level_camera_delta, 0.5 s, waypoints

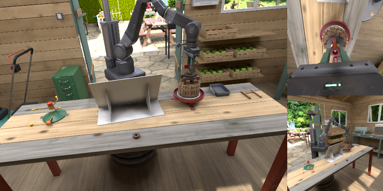R 267 404 1042, 0 100 0, -29 0 96, 31. Base. Camera 663, -3 50 87, 100 7 0

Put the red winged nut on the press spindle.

R499507500499514500469 B500500500
